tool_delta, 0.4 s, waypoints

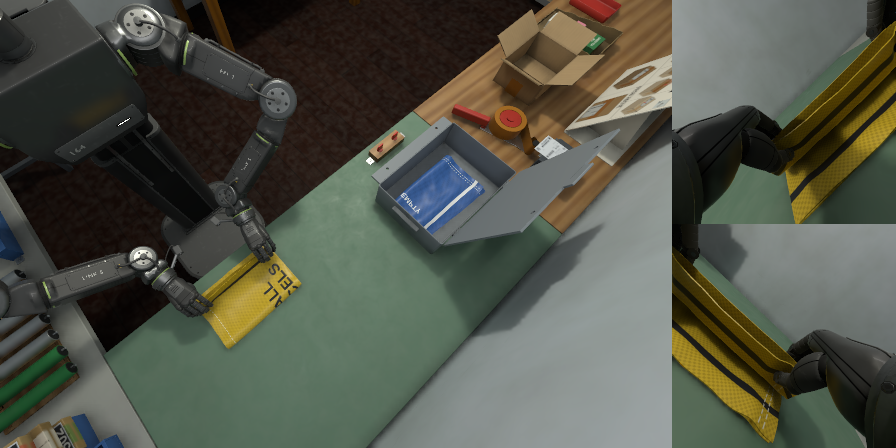R -366 912 103, 40 86 -31, 68 -51 -53, 0, tips 14 38 103, 18 50 105, 3 48 104, -10 44 102, -23 46 92. L -219 911 237, 27 86 -43, -45 51 73, 0, tips 13 -37 102, 17 -49 105, 4 -48 104, -10 -44 102, -24 -46 92. Base. Camera 951, 0 94 35, 100 1 0

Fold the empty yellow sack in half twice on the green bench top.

R503478506492500500501t500503498i500495498m500499500 L504524505509500500501t500495498i500505499m500500499l500499500 B500500500
